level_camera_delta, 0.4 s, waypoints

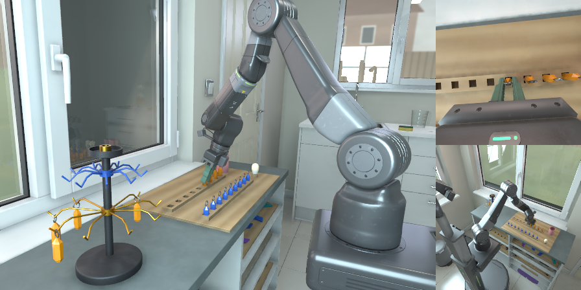R -33 336 1056, -34 93 15, 42 0 91, 16. Base. Camera 381, 1 19 98, 100 -3 0

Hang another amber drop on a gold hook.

R500460490500500500485 B500500500
